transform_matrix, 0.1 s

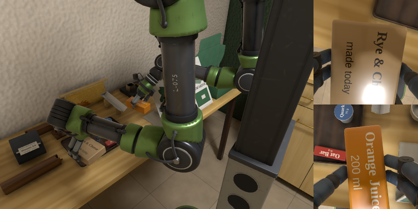R 445 -109 194, 45 0 -89, 0 -100 0, 43, tips 0 -29 145, 12 30 146, -12 30 146. L 408 232 194, 20 0 -98, 0 -100 0, 79, tips 0 48 145, 12 -48 147, -12 -48 147. Base. Camera -149 565 794, 48 -67 -56, -81 -58 0
right matrix: 0.891 -0.005 0.453 0.445 -0.004 -1.000 -0.004 -0.109 0.453 0.002 -0.891 0.194; gripper: 0.043; thumb: 0.000 -0.029 0.145; index: 0.012 0.030 0.146; middle: -0.012 0.030 0.146
left matrix: 0.980 0.000 0.201 0.408 0.001 -1.000 -0.003 0.232 0.201 0.003 -0.980 0.194; gripper: 0.079; thumb: 0.000 0.048 0.145; index: 0.012 -0.048 0.147; middle: -0.012 -0.048 0.147
base: 0.000 0.000 0.000

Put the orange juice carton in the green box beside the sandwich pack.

right matrix: 0.892 -0.004 0.453 0.446 -0.003 -1.000 -0.004 -0.110 0.453 0.002 -0.892 0.194; gripper: 0.028; thumb: 0.000 -0.015 0.141; index: 0.012 0.019 0.143; middle: -0.012 0.018 0.143
left matrix: 0.980 0.000 0.200 0.409 0.001 -1.000 -0.003 0.231 0.200 0.003 -0.980 0.194; gripper: 0.064; thumb: 0.000 0.032 0.144; index: 0.012 -0.034 0.146; middle: -0.012 -0.034 0.146
base: -0.051 -0.021 -0.009
